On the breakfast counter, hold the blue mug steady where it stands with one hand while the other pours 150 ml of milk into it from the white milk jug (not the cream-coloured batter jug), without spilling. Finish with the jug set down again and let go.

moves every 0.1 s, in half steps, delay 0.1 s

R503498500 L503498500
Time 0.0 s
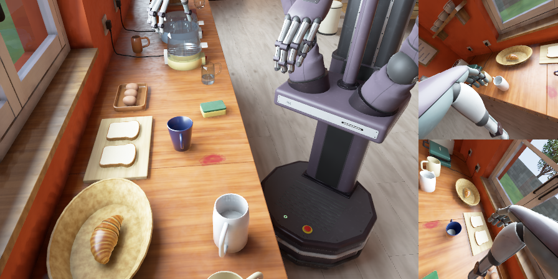C538 R473588509500600500435500424114t515476637i521609641m504609641r487610636l472611618e563544583 L549581430500600500565500576114t515524637i521391641m504391641r487390636l472389618e656545473

R500502500498500497500 L503502495502498506500
R493508501492502493500 L506508485506496511500
R486520501487502487500 L511518471510492523500
R476532498480504480500 L511526459516488533500
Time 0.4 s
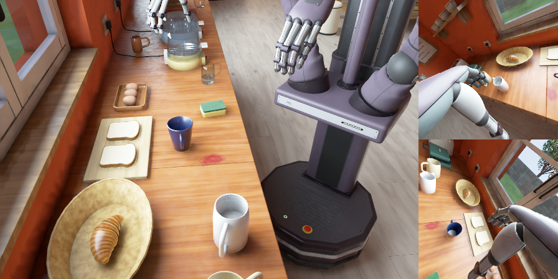C538 R472589509503600498435500424114t515476637i521609641m504609641r487610636l472611618e562544583 L549582429496600502564501577114t515524637i521391641m504391641r487390636l472389618e657545473

R469550496473504475500 L514542443520486545500
R462568497468506469500 L514556431525482554500
R458582495463508466500 L515572422527480560500
R455592495462508464500 L514584418528478565500
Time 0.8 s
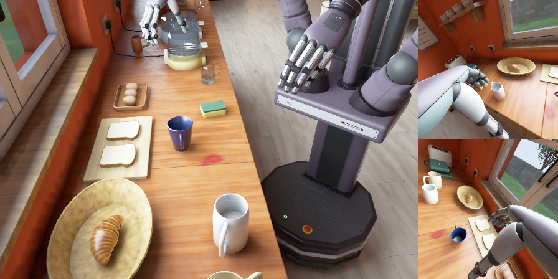C538 R467599508518597482433499426114t515476637i521609641m504609641r487610636l472611618e557546578 L549590420470595512556507583114t515524637i521391641m504391640r487390636l472389618e665544474

R462582494467508470500 L513578429522480557500
R475558497476506478500 L512558450514486540500
R486536498483504488500 L508538471508490527500
R493524501488502491500 L507528479506492518500
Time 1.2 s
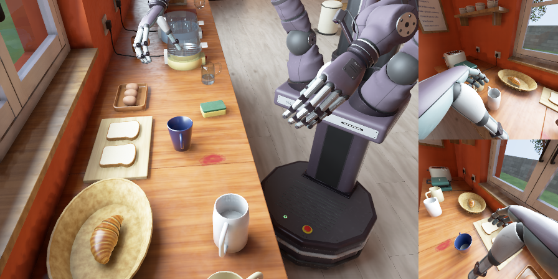C538 R462611505533588464430497429114t515476637i521609641m504609641r487610636l472611618e547550572 L549601409442579518544512589114t515524637i521391641m504391640r487390636l472389618e670545473

R494524499491502492500 L504528479507494515500
R494524499491502492500 L502528480505494513500
R495524497491502492500 L502530480505494513500
R494524499491502492500 L502526483504494515500
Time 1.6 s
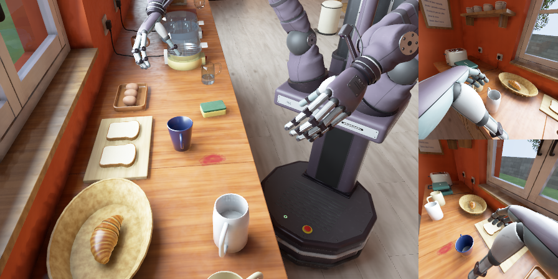C538 R460616505536584459429497430114t515476637i521609641m504609641r487610636l472611618e543552571 L549606405434573519539512591114t515524637i521391641m504391640r487390636l472389618e669545472

R494522499492502493500 L504526482504494515500
R490540497487502487500 L501546472507490522500e441500506
R485570491477504477500 L498584448511482534500e406512484
R480602485468506469500 L491620433513474543500
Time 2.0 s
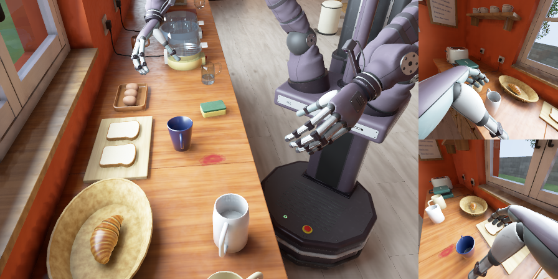C538 R459621504541579454428496431114t515476637i521609641m504609641r487610636l472611618e539555570 L548612401426565518534512593114t515524637i521391641m504391640r487390636l472389618e663545473

R481618482463508466500 L488640426513468546500
R487620480462508464500 L481646431515466542500
R496618478460508462500 L474648441516466536500
R504608476462508464500 L466640456515468529500e363600448
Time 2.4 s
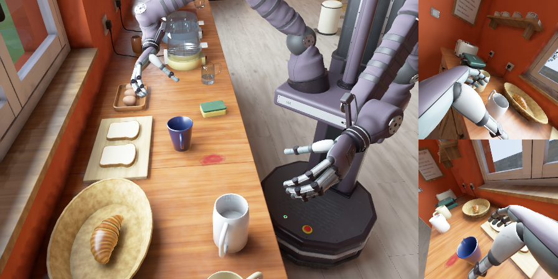C538 R456640500553557437425498434114t515476637i521609641m504609641r487610636l472611618e525567568 L544635388410543509514510598114t515524637i521391641m504391640r487390636l472389618e640552465

R510594477465506469500 L461628470514470525500e376598462
R514574479472506474500 L461604482512474519500
R515556483480504480500 L467578490511480514500
R511536489487504487500 L479552496509488508500
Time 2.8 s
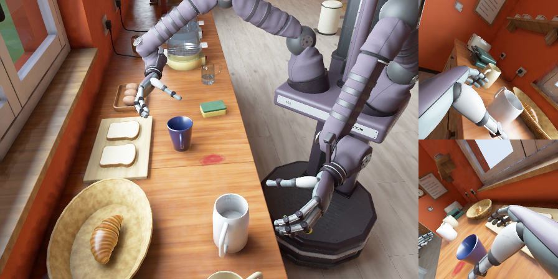C538 R458655495559533427422499437114t515476637i521609641m504609641r487610636l472611618e514582568 L537655382405530496497503600114t515524637i521391641m504391640r487390636l472389618e619568457

R509516493492502493500 L489526499505494503500
L497510500
R504500499
hold
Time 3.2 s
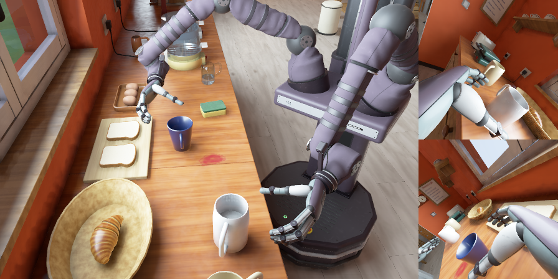C538 R459658494559527424421500438114t515476637i521609641m504609641r487610636l472611618e512586569 L534660382404527493493500600114t515524637i521391641m504391640r487390636l472389618e614573456

hold
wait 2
R504496499 L506496501
R506494501 L506494501
hold
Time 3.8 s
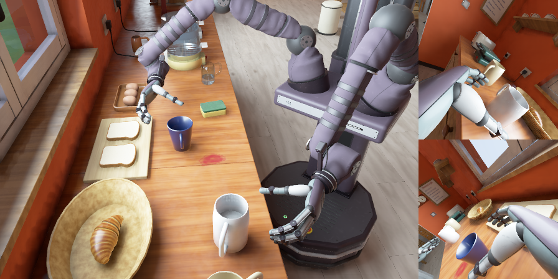C538 R459658494559527424421500438114t515476637i521609641m504609641r487610636l472611618e511587569 L534660382404528493493500600114t515524637i521391641m504391640r487390636l472389618e614573456

hold
hold
R510502490 L492504499
R518508481 L479508496
R528514468 L464516496
